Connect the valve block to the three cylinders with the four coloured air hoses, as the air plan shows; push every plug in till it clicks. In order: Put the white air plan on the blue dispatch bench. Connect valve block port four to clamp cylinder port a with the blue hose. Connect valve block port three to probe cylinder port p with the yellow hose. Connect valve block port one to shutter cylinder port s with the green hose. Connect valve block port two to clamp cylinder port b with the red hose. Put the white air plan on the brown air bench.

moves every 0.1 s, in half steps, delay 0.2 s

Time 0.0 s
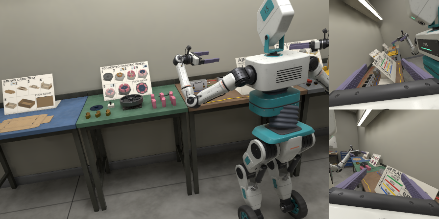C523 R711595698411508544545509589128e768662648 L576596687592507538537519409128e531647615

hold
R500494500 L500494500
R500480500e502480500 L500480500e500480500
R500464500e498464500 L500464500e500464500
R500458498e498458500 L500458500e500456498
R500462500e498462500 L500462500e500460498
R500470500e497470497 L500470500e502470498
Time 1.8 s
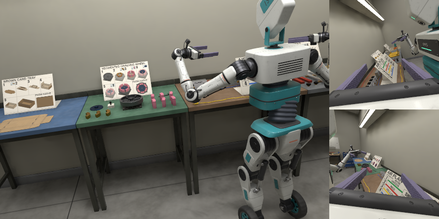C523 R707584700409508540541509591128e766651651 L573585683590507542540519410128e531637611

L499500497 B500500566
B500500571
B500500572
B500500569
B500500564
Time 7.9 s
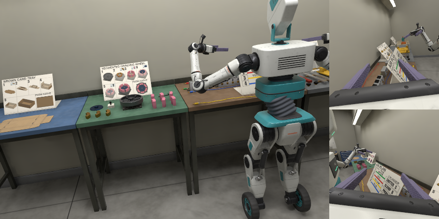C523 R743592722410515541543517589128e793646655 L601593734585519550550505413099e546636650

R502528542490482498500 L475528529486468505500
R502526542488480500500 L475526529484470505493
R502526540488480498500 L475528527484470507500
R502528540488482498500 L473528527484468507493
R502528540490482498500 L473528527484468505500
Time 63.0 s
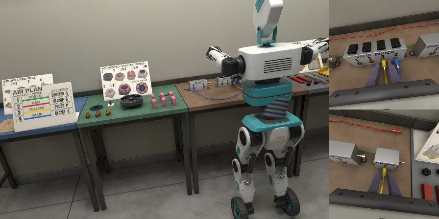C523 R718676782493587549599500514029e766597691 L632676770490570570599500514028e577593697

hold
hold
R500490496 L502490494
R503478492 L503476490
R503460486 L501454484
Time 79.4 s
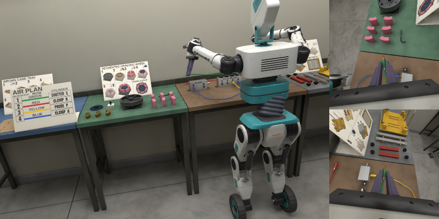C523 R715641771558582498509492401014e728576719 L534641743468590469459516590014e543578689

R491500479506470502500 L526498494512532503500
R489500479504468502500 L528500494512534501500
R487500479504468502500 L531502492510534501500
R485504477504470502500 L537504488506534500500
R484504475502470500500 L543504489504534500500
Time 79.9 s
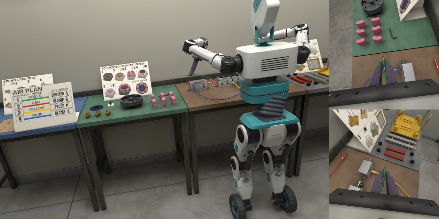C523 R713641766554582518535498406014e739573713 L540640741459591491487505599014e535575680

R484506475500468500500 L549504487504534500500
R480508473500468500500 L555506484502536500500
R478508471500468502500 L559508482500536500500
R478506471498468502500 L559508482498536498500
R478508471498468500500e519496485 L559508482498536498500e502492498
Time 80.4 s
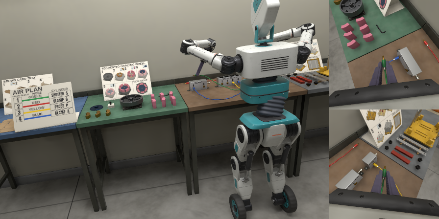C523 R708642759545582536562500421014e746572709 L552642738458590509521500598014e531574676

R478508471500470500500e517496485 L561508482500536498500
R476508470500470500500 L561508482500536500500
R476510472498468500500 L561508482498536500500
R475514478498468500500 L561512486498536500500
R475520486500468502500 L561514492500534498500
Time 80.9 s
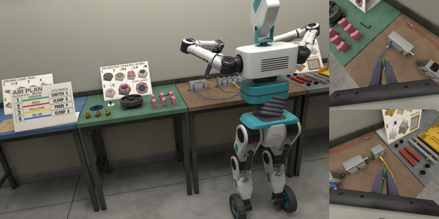C523 R702644751533582548583500444014e752572705 L569644733464590523553500585014e532572676

R472528498500468502500 L562520504500534498500
R469532510500468500500 L561528518500536500500e520504525
R467540522500468500500 L560538532500536500500e526510532
R464544530500468502500 L559544542500536498500e528520534
R464546532500468502500 L559546544500538498500
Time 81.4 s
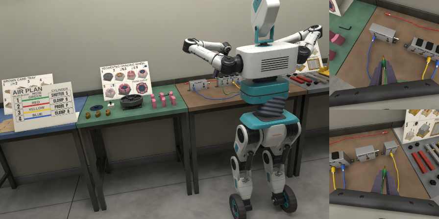C523 R694650749517582555596500471014e755576704 L586649732473590533579500562014e536573681

R466546534500468502500 L559544546500538498500
R468546534500470500500e495518510 L559544546500536500500
R470544534500472500500e489512511 L555546546502534500500
R476542533500480502500 L539546545502526498500
R484542533500488502500 L523546542500518498500
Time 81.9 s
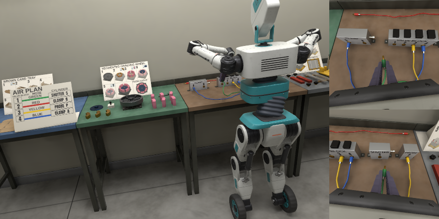C523 R684664759499582557600499504014e754583707 L604663746487591540596501528014e546581692

R490540531502492500500 L512544539500510498500
R492534528502494500500 L506540536502506500500
R495524520 L502530526502504500500
R497514514 L501518516502504500500
L500508506
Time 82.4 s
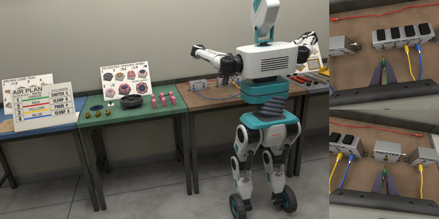C523 R680674766493582557599500513014e751587710 L609674756493591541599501516014e550588696

hold
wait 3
R500500500
L500498502
hold
L500500502
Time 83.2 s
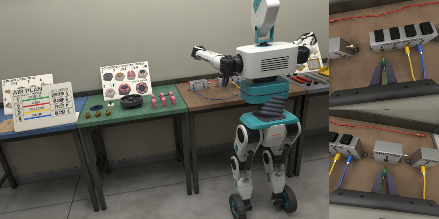C523 R680676768492582557599500514014e751588711 L609676757494590542599500514014e551590696

R500500500500498500500
hold
hold
R499500514 L497500514
R498500526 L496500526
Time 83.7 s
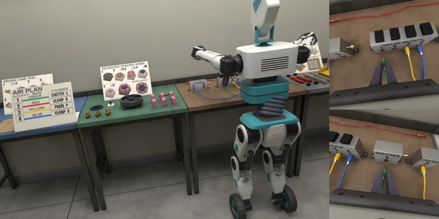C523 R680676768492582557599500514014e751589711 L609676758494590542599500514014e551590697

R496500528 L496500528e510498505
R497500522e488494507 L497500522
R499500516 L497498516
R499500510 L499498512
R498500506
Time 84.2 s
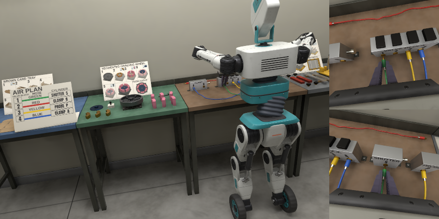C523 R679676774492582557599500514014e749588712 L608676763494591542599501514014e552590697

hold
hold
R497500508 L497498510
R497500512 L497498516
R497500520 L497498522
R494500526 L496498526
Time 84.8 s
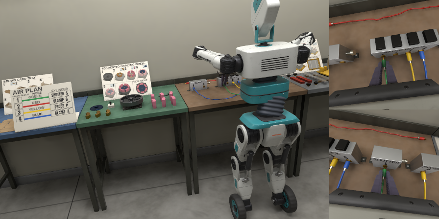C523 R679676775492582557599500514014e748588712 L608676764494591541599501514014e553590698

R494500526 L496498530
R494500528 L496498530
R497500522
L496498524506500498500
hold
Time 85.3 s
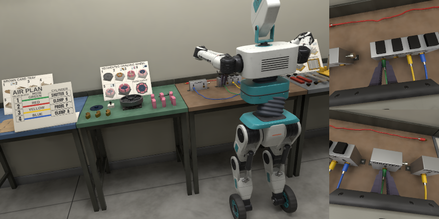C523 R679676777492583555599500514014e746588713 L608676767494592540599501514014e555591699

hold
R497500508 L497498508
R500500496 L500498498
R500500494 L500500496
hold
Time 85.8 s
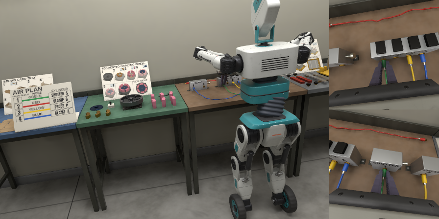C523 R679676777492583556599500514014e747588713 L608676767494591540599500514014e554591698

hold
hold
L500500496
L501500492
hold
R500498494
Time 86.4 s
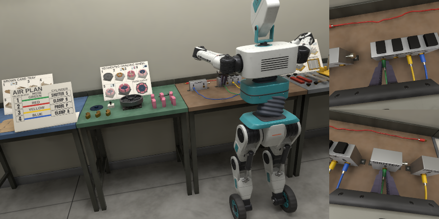C523 R679676777492582557599500514014e747589713 L608676767494590542599500514014e553591698

hold
hold
R500498494500500500514 L501500492498500500515
L501500492498500500514
hold
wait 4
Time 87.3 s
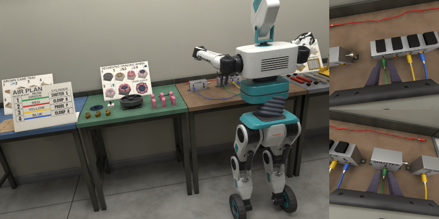C523 R679676777492582557599500514028e748588713 L608676766494590542599500514028e553591698

hold
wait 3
L502500502
hold
L500500502
hold
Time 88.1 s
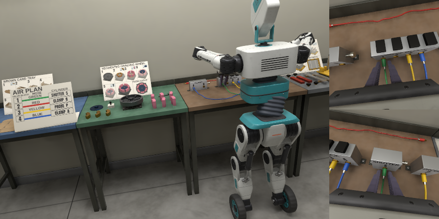C523 R679676777492582557599500514028e748588713 L608676766494591542599500514028e553591698

hold
R500490496 L500490496
R501474490e507480492 L501474490
R503452484500502500500e511470487 L501452484
R507438480500504500505e513468483 L499438480500496502505
R513446491502512500500 L487446485502488502500
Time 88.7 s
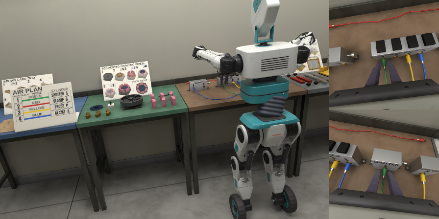C523 R679673776492582557599500514028e748587712 L608674765494591542599500514028e552589697

R522462505502522500504 L472460496504480502504
R525476518502528498500 L459476507506472504500
R528484526504534498500 L453484513508468505500e508484501
R532488528506536498500 L449488515510466507500
R532490528506536498503 L447488515510466507503
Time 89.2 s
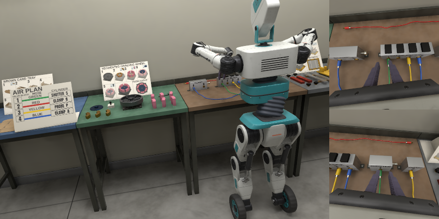C523 R684661775500581559600500499033e749581710 L603661763486589544596501528033e550582695

R532490526506536498500 L449490515508466507500
R530488526506536498507 L449490515508466505507
R530488526506536500500e471494514 L449488515510466505500
R532488526506536500500 L449488513510466507500
R532488526506536498500 L449488511508466507500
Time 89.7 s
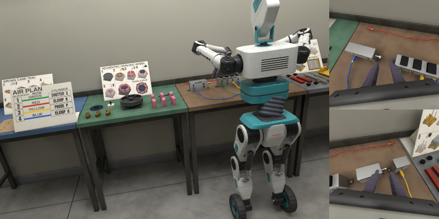C523 R692658782522577559594500466039e743581714 L588658767468584543582502557039e552580695

R531490524506536498504 L449488511508466507504
R531488524506534498500 L449488511510464507500
R531488524506534498500 L449488511510466505500
R531488522506536500500 L451488511508466505500
R529488522506536500504 L449488511508466507505
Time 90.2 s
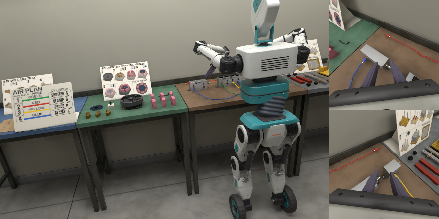C523 R701654789541574553577502436043e735581718 L574655770450579536559500581043e555581697

R531490522506536498500 L451488511510466507500
R531490522506534498503 L451488511510466507500
R527488522506534498500 L453490509508468505500
R525490520504532498500 L457490507508470505500
R519492513504522498500 L470492506506478504500
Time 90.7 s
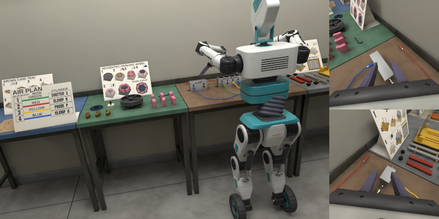C523 R710651795558572539551506414050e726583721 L561651774436573523529495595048e560583700

R511496509504514500500 L482494503504486504505
L492496501
hold
R500498500
L500500500500500500497
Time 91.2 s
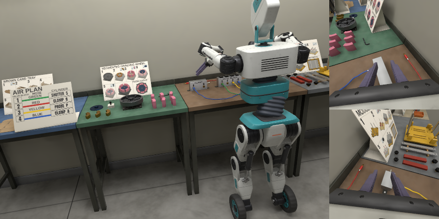C523 R714650799564571529533509406050e718586723 L553649775430570514512492599048e564585701

hold
hold
hold
hold
R500500502
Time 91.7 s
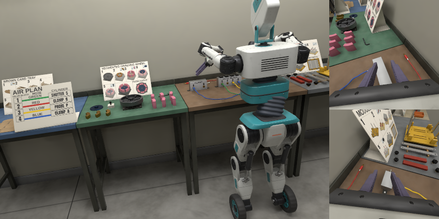C523 R714649799564570530534509406050e719586723 L553649775430570514512491599050e564585701

hold
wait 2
B504500500
B516500500
B531500500
B544500500
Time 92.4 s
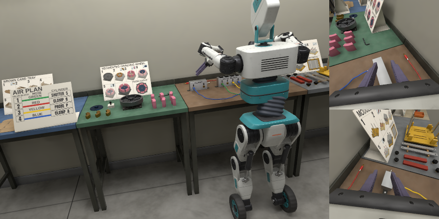C523 R714649799564570530534509406050e718586724 L553649775430570514512491599050e564585702

B552500499
B554500499
B549500500
B539500500
B524500500
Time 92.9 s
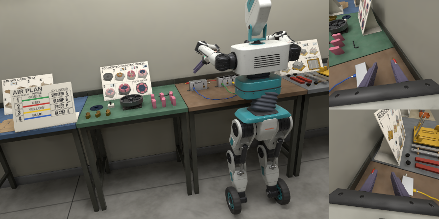C523 R711649823564570530533509406050e715586747 L550649799430570514512491599050e560585725

B509500500
hold
hold
hold
hold
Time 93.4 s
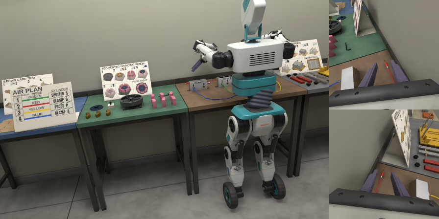C523 R709649834564570530533509406050e713586759 L548649810430570514512492599050e558586737

hold
hold
R500512502500500500503 L500512502500500500503
R500528506500500500491 L498528504500502500492
R499550510 L496550508500504500500
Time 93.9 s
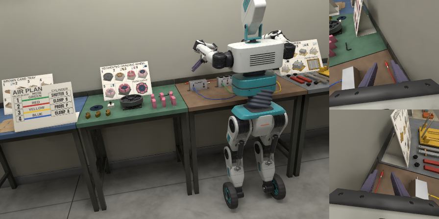C523 R709649834564570530533509406050e713586758 L548649810430570514512491599050e558585737

R501568512500500500481 L493566512500506500486
R501576514 L495576514500506500500
R499574516 L495574514500506500491
R499556512 L495556510
R500534506 L498534506
